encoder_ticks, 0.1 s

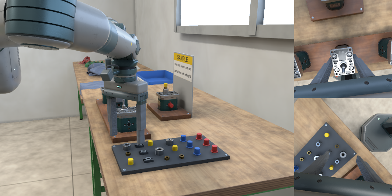R joints 103 66 -113 128 87 -78 24, 462 -344 56, 0 0 -100, -60 80 0, 95. L joints 92 18 -94 113 -89 87 -86, 497 2 87, -1 0 -100, 0 -100 0, 67. Torso joints 721. Base. Camera 310 -1114 368, 26 93 -25, 96 -27 -1
3219,2796,761,3505,3038,1165,2326,95,3093,2252,984,3329,1032,3033,1073,67,721,0,0,2048

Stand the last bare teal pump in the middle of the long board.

3218,2796,761,3506,3038,1166,2327,95,3087,2253,980,3330,1024,3031,1074,57,722,0,0,2048
